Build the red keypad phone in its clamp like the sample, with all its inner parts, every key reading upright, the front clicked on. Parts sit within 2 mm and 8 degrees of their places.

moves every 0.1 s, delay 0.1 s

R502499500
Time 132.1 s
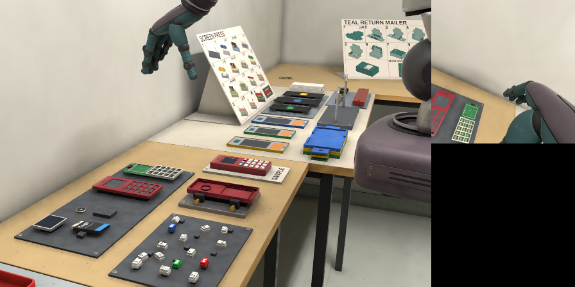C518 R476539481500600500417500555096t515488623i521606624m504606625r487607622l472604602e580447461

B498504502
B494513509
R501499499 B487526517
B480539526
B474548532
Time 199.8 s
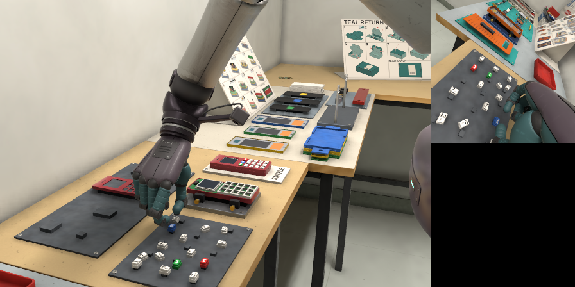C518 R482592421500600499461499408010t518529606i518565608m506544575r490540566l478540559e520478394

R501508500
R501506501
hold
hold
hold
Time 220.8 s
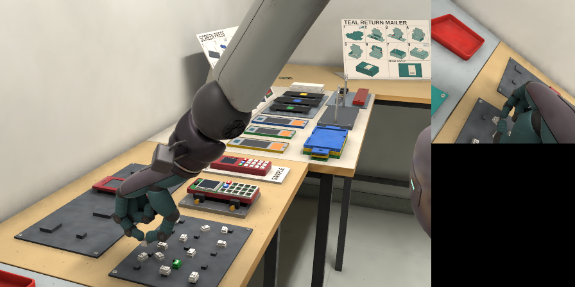C518 R476587400500600498408501540000t518535607i519554609m507543567r490540560l479539554e542462366

R544496565496500498500e499482559
R545499567496500498500i501495497m500501498l500501498e499485564
R546499567496500498500r500501499e502488566
R545499566496500499500e504490565
R544500564496500499500e506493562
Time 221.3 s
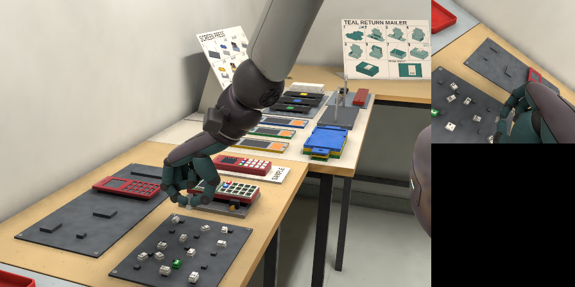C518 R491585424503600494409505540000t518535607i519553608m507544564r490541557l478541551e542454388

R539500557496500499500m500501499r499501499l500501500e508496555
R534500548496500498500e507498545
R524502535e503501532
R515504522
R508505511
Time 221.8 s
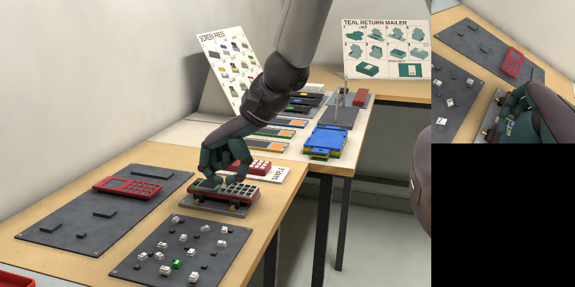C518 R505585445505599489409509540000t518535607i519553608m507545563r490543556l478542551e544453408

hold
hold
hold
hold
R500502500502501499500
R499504500504502499500
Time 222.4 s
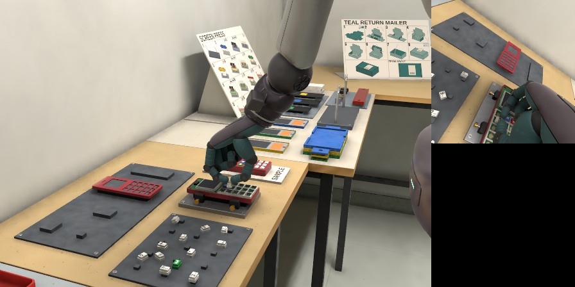C518 R507587448505599489409509540000t518535607i519553608m507545563r490543556l478542551e543454411

R499505499
R500505500503501499500
R501504501
R501504502
R501503500506500502500
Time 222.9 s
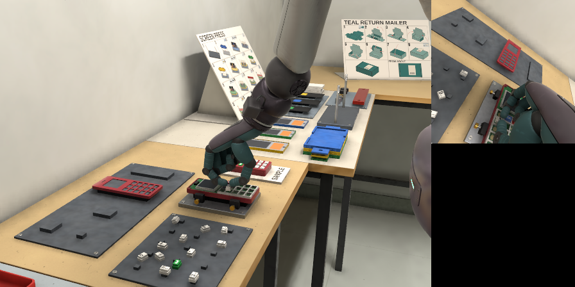C518 R506588448506599492410509542000t518535607i519553608m507545563r490543556l478542551e540455408

R501502498510500504500
R502501497511500504500
hold
hold
R501499501
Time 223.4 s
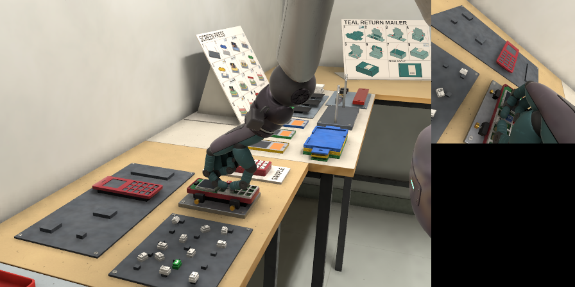C518 R506589448503600501409502542000t518535607i519553608m507545563r490543556l478542551e536458400

hold
hold
hold
Rt500504497i500496498
Rt500501499i500499499
Rt500499500i500501500
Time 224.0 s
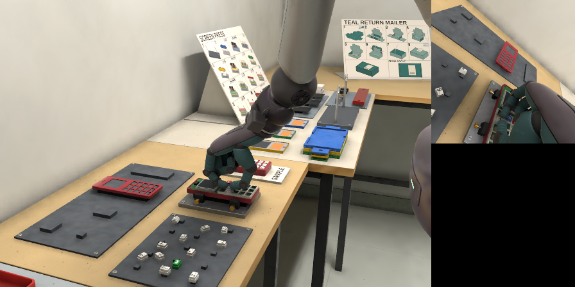C518 R506589448503600503409501542000t518535607i519553608m507545563r490543556l478542551e536459399

Rt500497500i500503500
Rt500495500i500505500
Rt500498500i499507500m500499505r500499504l500500502
Rt500501500i499505500m500499506l501498505
Rm500500506r501497504l500499503
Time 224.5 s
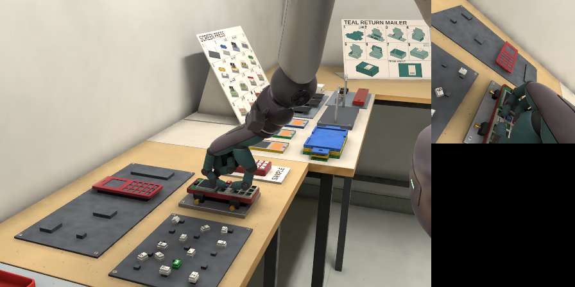C518 R506589448503600503409501542006t518531606i519559608m507545564r490542557l478542552e536459399

Rm500500506r500499505l501498505
R501497500m500499505r500499505
R501495499m500500502r500501503
R500490494m500500502r500500502l500500502
R498487486
